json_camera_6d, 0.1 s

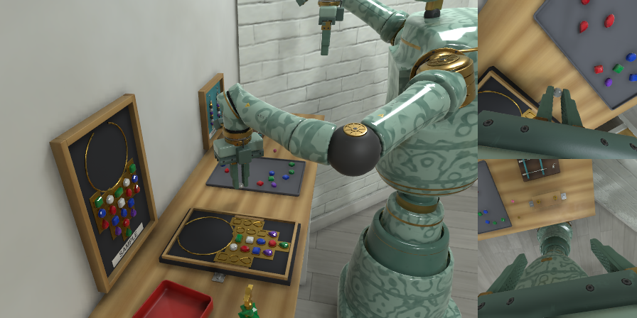R 269 -349 1125, 4 87 49, 25 -48 84, 110. L 4 58 912, 5 87 49, 94 -21 28, 14. Base. Camera 558, -4 -87 -49
{"right": {"position": [0.269, -0.349, 1.125], "rotation": [-0.969, -0.088, 0.232, 0.246, -0.483, 0.841], "gripper": 0.110}, "left": {"position": [0.004, 0.058, 0.912], "rotation": [-0.344, -0.448, 0.825, 0.938, -0.206, 0.278], "gripper": 0.014}, "base": [0.000, 0.000, 0.000]}

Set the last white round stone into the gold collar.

{"right": {"position": [0.269, -0.349, 1.125], "rotation": [-0.969, -0.089, 0.232, 0.246, -0.483, 0.840], "gripper": 0.110}, "left": {"position": [0.003, 0.086, 0.864], "rotation": [-0.408, -0.422, 0.810, 0.912, -0.236, 0.336], "gripper": 0.008}, "base": [0.000, 0.000, 0.000]}
